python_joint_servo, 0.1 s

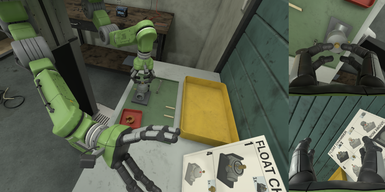R joints 25 -33 93 25 123 -31 37, 671 -357 293, 99 -1 11, 9 -59 -80, 126, tips 18 -74 147, 18 74 147, -18 74 147, -18 -74 147. L joints -23 -17 61 73 109 160 165, 433 50 118, 0 0 -100, -84 -55 0, 16, tips 18 16 131, 18 -16 131, -18 -16 130, -18 16 130. Torso joints 734. Base. Camera 657 -460 591, -26 64 -72, 90 43 7
right.servo_j([0.434, -0.570, 1.629, 0.429, 2.139, -0.545, 0.653])
right.gripper.move(0.126)
right.move_thumb(0.018, -0.074, 0.147)
right.move_index(0.018, 0.074, 0.147)
right.move_middle(-0.018, 0.074, 0.147)
right.move_ring(-0.018, -0.074, 0.147)
left.servo_j([-0.397, -0.299, 1.066, 1.277, 1.909, 2.793, 2.886])
left.gripper.move(0.016)
left.move_thumb(0.018, 0.016, 0.131)
left.move_index(0.018, -0.016, 0.131)
left.move_middle(-0.018, -0.016, 0.130)
left.move_ring(-0.018, 0.016, 0.130)
torso.move(0.734)
base.move(0.000, 0.000, 0.000)

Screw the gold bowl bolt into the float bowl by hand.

right.servo_j([0.434, -0.570, 1.628, 0.429, 2.141, -0.545, 0.652])
left.servo_j([-0.399, -0.295, 1.060, 1.282, 1.895, 2.808, 2.921])
left.move_middle(-0.018, -0.015, 0.130)
left.move_ring(-0.018, 0.015, 0.130)
